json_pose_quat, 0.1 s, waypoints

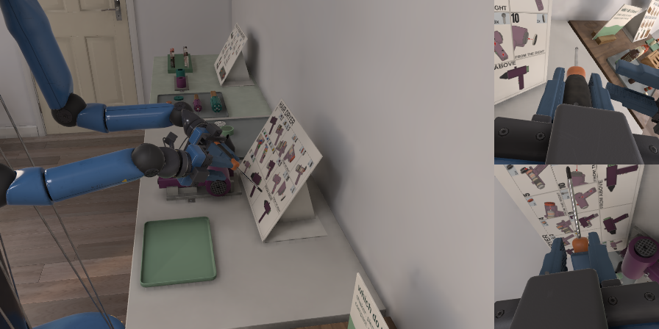R 610 51 225, 71 57 -42, -46 -7 -88, 30. L 621 120 214, 69 -64 -33, -52 -76 40, 30. Base. Camera 711 -944 802, -3 87 -49, 100 4 1
{"right": {"position": [0.610, 0.051, 0.225], "rotation": [0.512, -0.710, 0.451, -0.174], "gripper": 0.030}, "left": {"position": [0.621, 0.120, 0.214], "rotation": [0.324, 0.805, -0.127, 0.481], "gripper": 0.030}, "base": [0.000, 0.000, 0.000]}

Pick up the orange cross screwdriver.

{"right": {"position": [0.610, 0.051, 0.226], "rotation": [0.508, -0.715, 0.448, -0.174], "gripper": 0.000}, "left": {"position": [0.620, 0.139, 0.216], "rotation": [0.368, 0.840, -0.030, 0.398], "gripper": 0.000}}
